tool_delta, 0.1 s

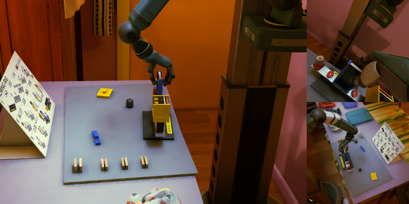R 47 683 1480, 0 99 13, 100 -1 7, 23, tips 15 28 125, 24 65 125, 6 66 126. Base. Camera 885, 2 46 89, 100 -4 0

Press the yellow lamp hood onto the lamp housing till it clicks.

R504500469500500500501t500500500i500500500m500500500 B500500500
